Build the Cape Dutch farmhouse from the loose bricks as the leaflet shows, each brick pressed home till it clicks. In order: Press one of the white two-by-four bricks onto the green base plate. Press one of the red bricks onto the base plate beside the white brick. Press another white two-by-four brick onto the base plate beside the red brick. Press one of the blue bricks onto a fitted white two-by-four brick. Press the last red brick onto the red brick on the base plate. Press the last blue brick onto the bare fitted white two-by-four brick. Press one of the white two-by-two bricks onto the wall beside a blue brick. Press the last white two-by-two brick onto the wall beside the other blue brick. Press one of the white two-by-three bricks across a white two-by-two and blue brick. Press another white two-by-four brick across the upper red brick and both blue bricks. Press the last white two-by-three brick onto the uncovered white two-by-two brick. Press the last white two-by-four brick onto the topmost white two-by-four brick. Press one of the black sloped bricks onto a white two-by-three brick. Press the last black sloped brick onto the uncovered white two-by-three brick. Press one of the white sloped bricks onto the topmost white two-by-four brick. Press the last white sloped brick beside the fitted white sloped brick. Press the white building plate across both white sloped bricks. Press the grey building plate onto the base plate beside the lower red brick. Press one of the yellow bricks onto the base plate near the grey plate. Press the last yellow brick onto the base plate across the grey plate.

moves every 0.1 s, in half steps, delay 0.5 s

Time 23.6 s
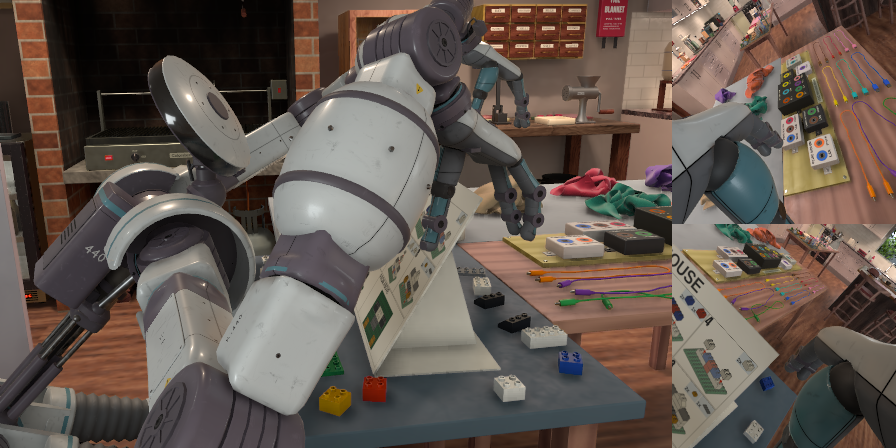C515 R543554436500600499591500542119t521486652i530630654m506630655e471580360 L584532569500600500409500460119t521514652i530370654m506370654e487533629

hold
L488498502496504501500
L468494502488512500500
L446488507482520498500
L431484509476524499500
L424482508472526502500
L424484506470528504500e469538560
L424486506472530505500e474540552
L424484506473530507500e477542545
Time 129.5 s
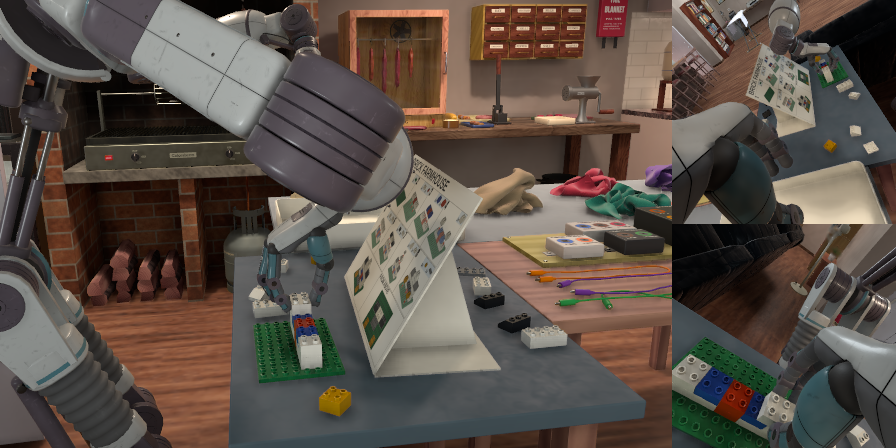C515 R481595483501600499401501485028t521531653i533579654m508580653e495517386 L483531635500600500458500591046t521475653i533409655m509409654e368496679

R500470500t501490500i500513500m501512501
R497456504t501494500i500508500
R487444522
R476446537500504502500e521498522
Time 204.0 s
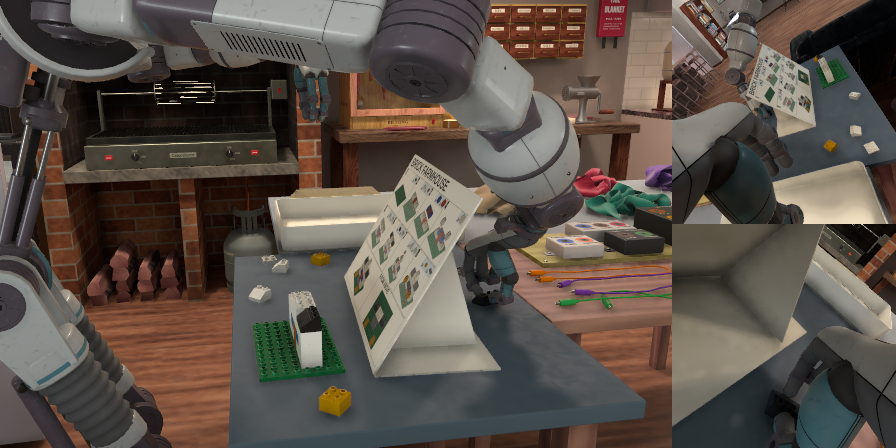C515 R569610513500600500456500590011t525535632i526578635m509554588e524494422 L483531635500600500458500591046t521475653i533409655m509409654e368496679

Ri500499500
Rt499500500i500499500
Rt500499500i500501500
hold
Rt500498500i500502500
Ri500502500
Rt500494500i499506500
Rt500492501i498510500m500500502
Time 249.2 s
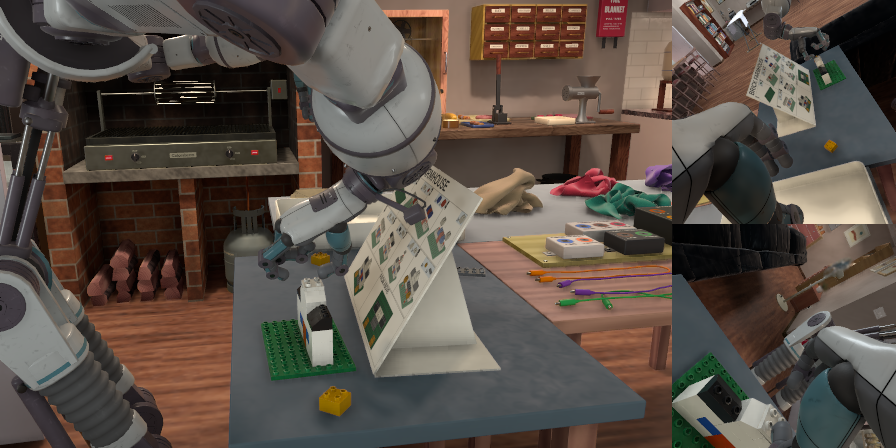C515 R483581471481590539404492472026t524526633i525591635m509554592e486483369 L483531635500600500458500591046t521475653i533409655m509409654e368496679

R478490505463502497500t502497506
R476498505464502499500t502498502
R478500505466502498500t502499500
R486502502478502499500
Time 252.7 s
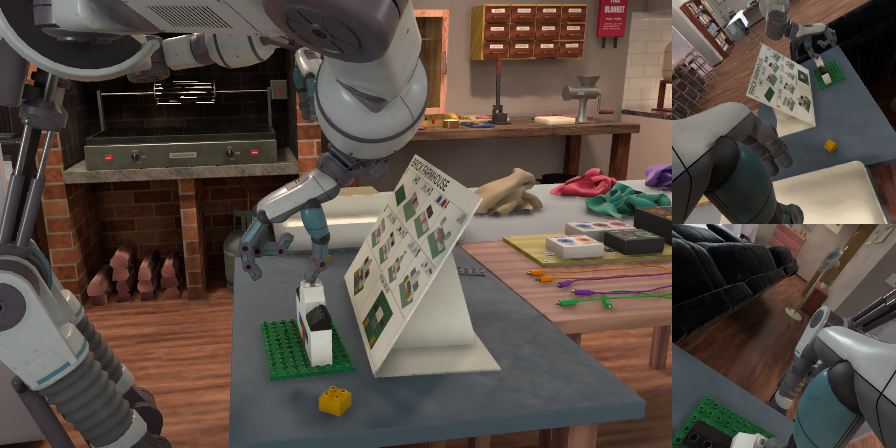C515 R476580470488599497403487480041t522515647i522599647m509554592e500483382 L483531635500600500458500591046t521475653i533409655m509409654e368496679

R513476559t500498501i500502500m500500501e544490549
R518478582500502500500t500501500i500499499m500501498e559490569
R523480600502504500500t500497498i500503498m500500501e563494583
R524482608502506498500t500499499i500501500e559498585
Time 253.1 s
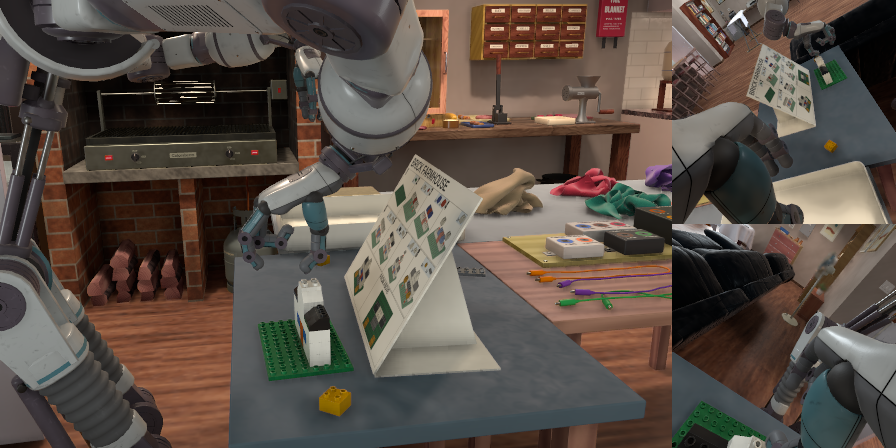C515 R475576471485599497403485480031t523522643i523594644m509554591e500483382 L483531635500600500458500591046t521475653i533409655m509409654e368495679

R522482608504508498500t500495498i499505499e553496588
R522482608504508498500e549496588
R526480608504508498500e543496585
R532478607504508498500e537496584
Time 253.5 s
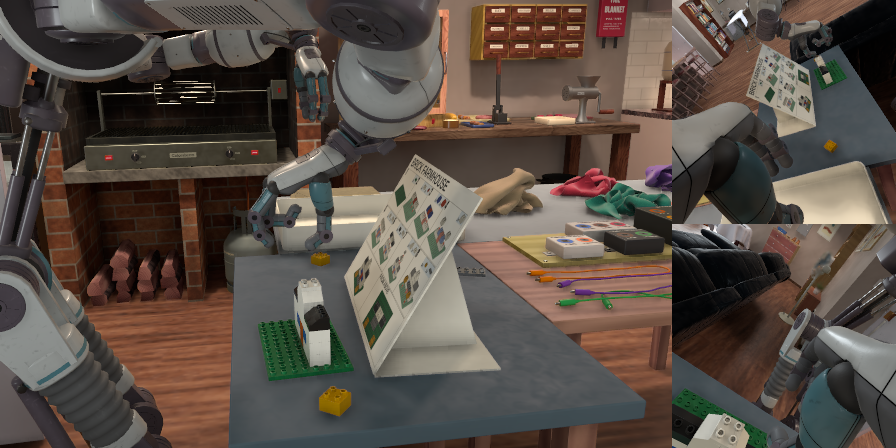C515 R479570484485599497403485481028t523524642i524591642m509555590e508481391 L483531635500600500458500591046t521475653i533409655m509409654e368496679

R539474600504508499500e532490579
R546468595504508498500e527488571
R555460586504506498500e522484562
R562452579504506498500e515480557
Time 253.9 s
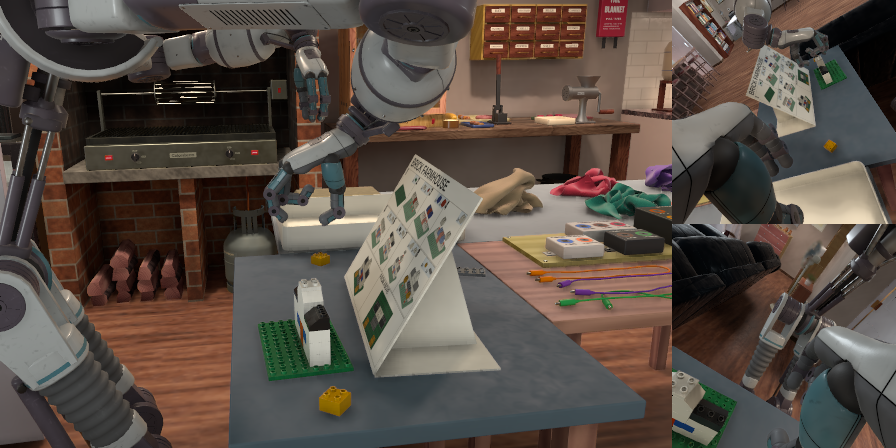C515 R484566506486599499402486486034t523520639i523596641m509554592e520480410 L483531635500600500458500591046t521475653i533409655m509409654e368496679

R570450572504508498500e512478551
R573448567503508496500e510476549
R573450565503508496500e510480549
R573446565503506496500e509478551
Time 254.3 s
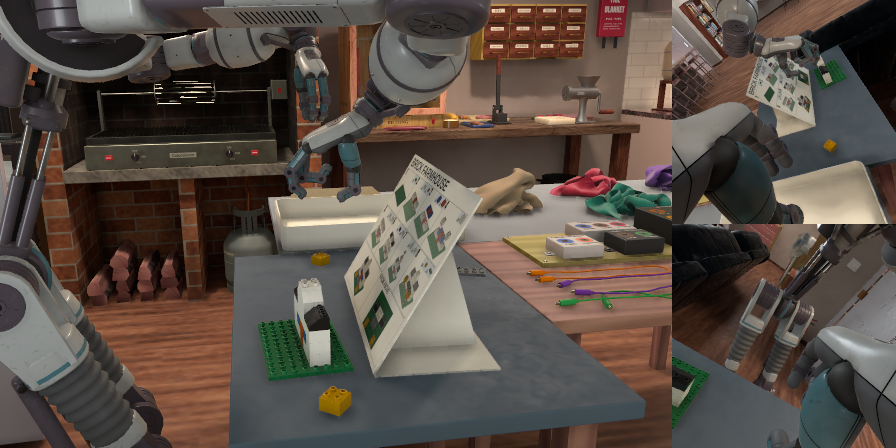C515 R491561525487599500401487490035t523520639i523596641m509554592e527478427 L483531635500600500458500591046t521475653i533409655m509409654e368496679

R575450563502506498500e509478555
R580452558502508498500e507480554
R591462547501508496500e506486548
R601470532503508496500e503488540
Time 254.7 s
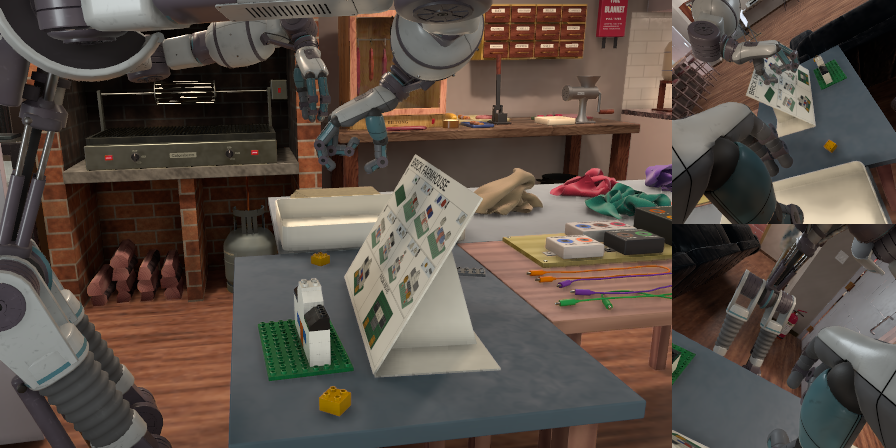C515 R507550542489599503401490496035t523520639i523596641m509554592e530473439 L483531635500600500458500591046t521475653i533409655m509409654e368495679

R606488511501506496500e502498530
R610496494501506496500e501502520
R611510482501508496500e502508516
R610518476501508496500e502512516
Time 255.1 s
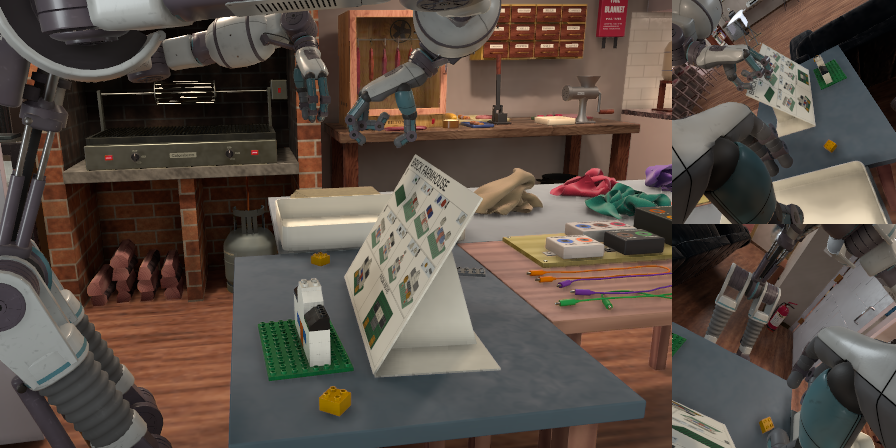C515 R523539555491599505400491501035t523520639i523596641m509554592e532469450 L483531635500600500458500591046t521475653i533409655m509409654e368496679

R604534475501508494500e503520520
R592552478501506494500e503528526
R568580483499506494500e501540520
R543602489499506496500e500550514
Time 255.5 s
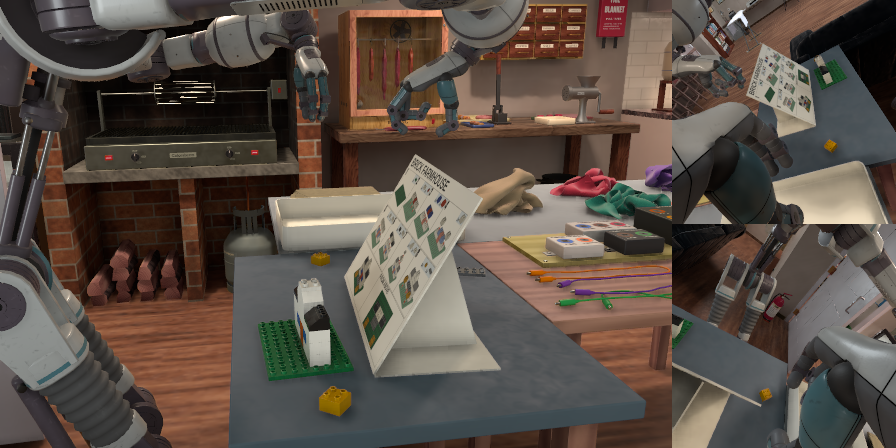C515 R543536557493600506400492504035t523520639i523596641m509554592e533468457 L483531635500600500458500591046t521475653i533409655m509409654e368495679

R519614494501508496500e499552504
R505616495501508494500e498552500
R499616496501508494500e498554500
R498616498501506496500e497558504
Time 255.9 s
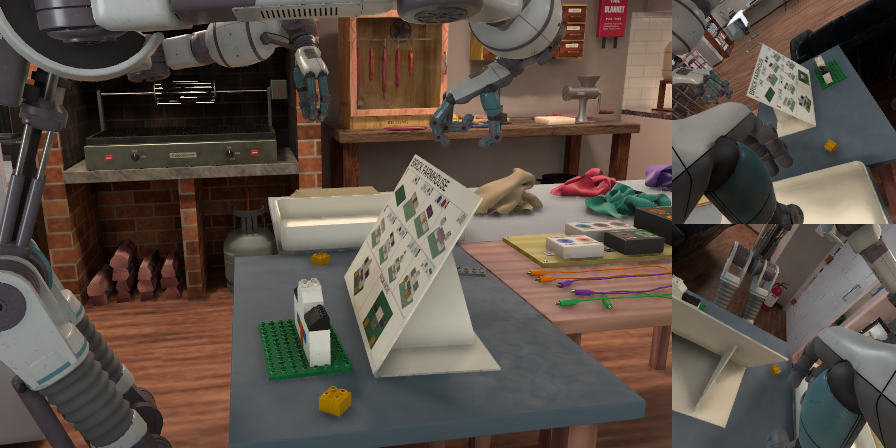C515 R566543552495600508401494510035t523520639i523596641m509554592e533472462 L483531635500600500458500591046t521475653i533409655m509409654e368495679

R498616500501506496500e495558507
R498612500501506496500e491556509
R500602498501506496500e489552511
R498592498501506496500e489548511
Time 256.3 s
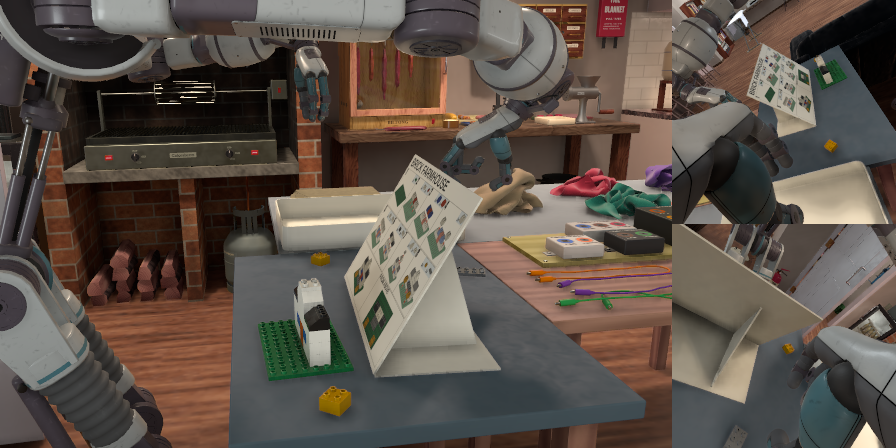C515 R570566551498600509401497516035t523520639i523596641m509554592e533483464 L484531635500600500458500591046t521475653i533409655m509409654e368495679

R498572498e491538511
R498554498e493530509
R500526500e497514504
R500510500500502500500
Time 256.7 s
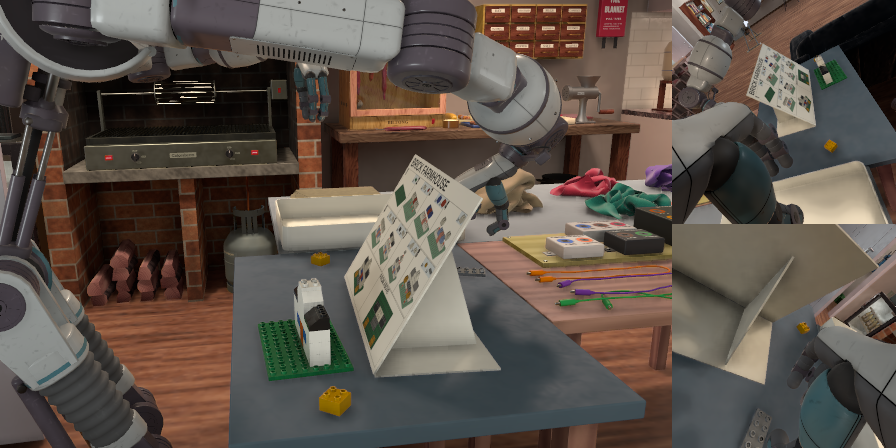C515 R570590551501600510402499520035t523520639i523596641m509554592e532495466 L484531635500600500458500591046t521475653i533409655m509409654e368496679

hold
hold
hold
hold
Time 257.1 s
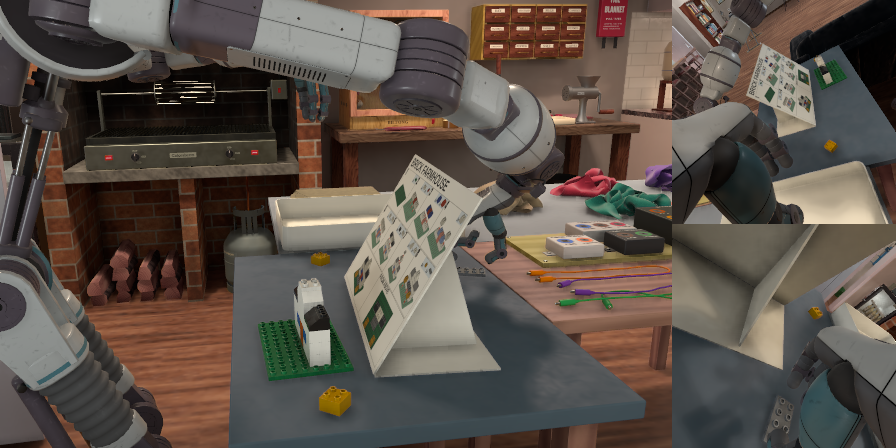C515 R570602551502599510402500522035t523520639i523596641m509554592e530504469 L483531635500600500458500591046t521475653i533409655m509409654e368495679

hold
R501512504500496500500
R501522506500492500500
R499530506
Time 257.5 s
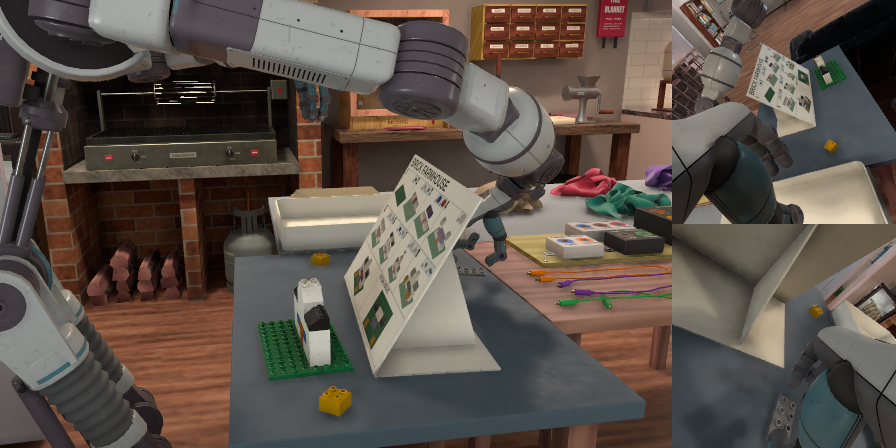C515 R570604551502599510403500523035t523520639i523596641m509554592e530504470 L483531635500600500458500591046t521475653i533409655m509409654e368495679

R501526504
R500520502
R500510500
Rt499500500
R500502500t499500501
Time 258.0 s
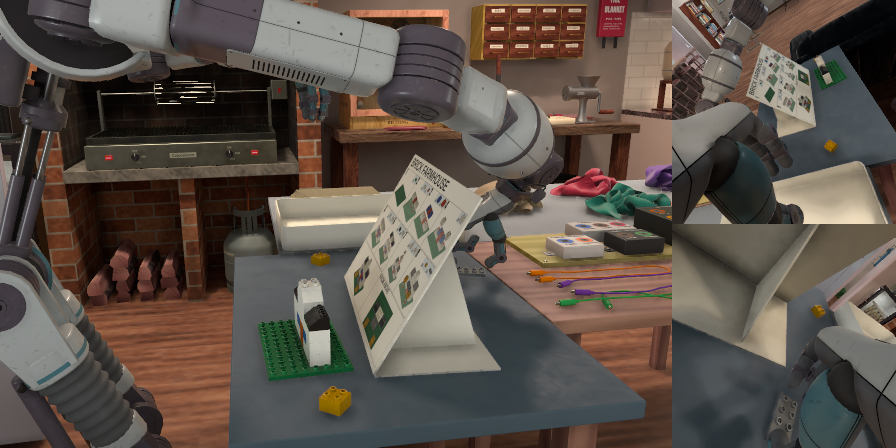C515 R570606552502599510402499520035t523520639i523596641m509554592e529506472 L483531635500600500458500591046t521475653i533409655m509409654e368495679

hold
Rt501500500
Ri501498497
Ri502495494
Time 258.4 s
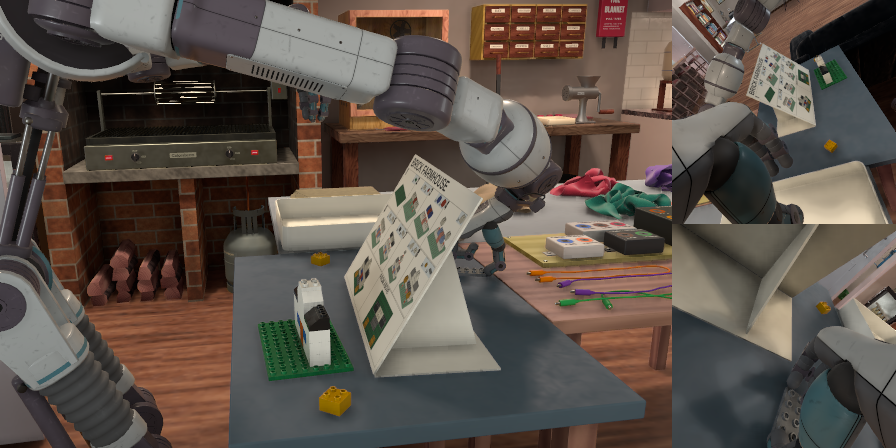C515 R570610552502599510402500519035t523520639i523596641m509554592e528509474 L484531635500600500458500591046t521475653i533409655m509409654e368495679

hold
Rt500501499i500500501
Rt500505499i499497501m500500499
Rm500500497
Rt501505499i501495499m500500496
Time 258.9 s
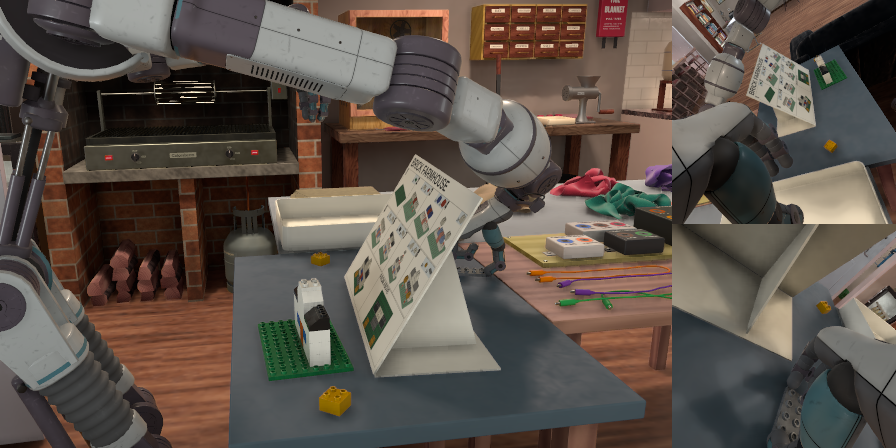C515 R570610552502599510402500519034t523520639i524595639m509554592e528509474 L483531635500600500458500591046t521475653i533409655m509409654e368495679

hold
Rm500500497
hold
Rm500500498
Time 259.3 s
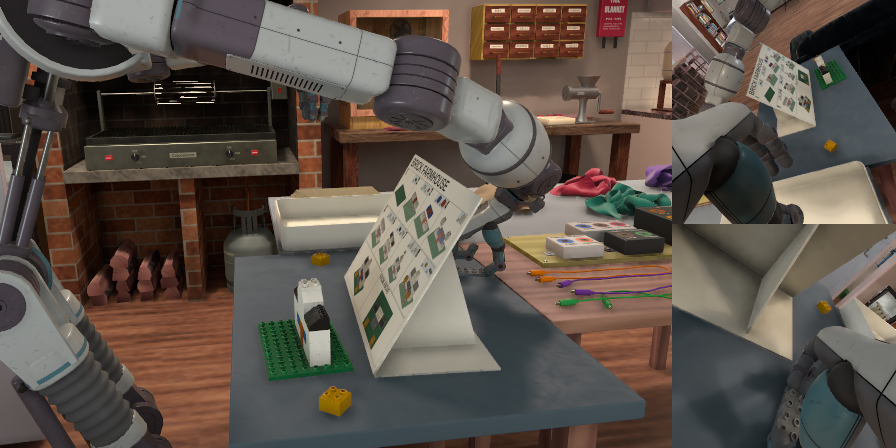C515 R570610552502599510402500519033t523520639i524595638m509554592e528509474 L483531635500600500458500591046t521475653i533409655m509409654e368495679

hold
hold
Rt500505499i500494498m500500498
hold
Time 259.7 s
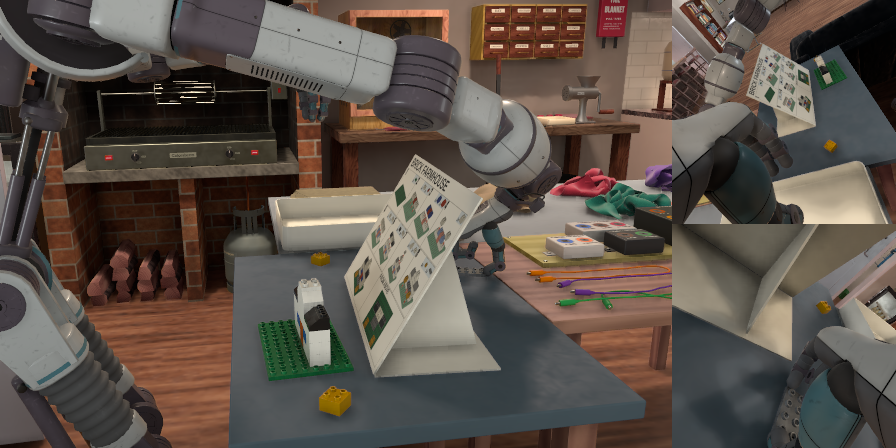C515 R570610552502599510402500519033t523521638i524594638m509554588e528509474 L483531635500600500458500591046t521475653i533409655m509409654e368495679

Rt500507499i500493498m500501497
hold
Rt500508499i501492498m500501498
hold
R500498500t501510498i502491497m500500498
R502482498
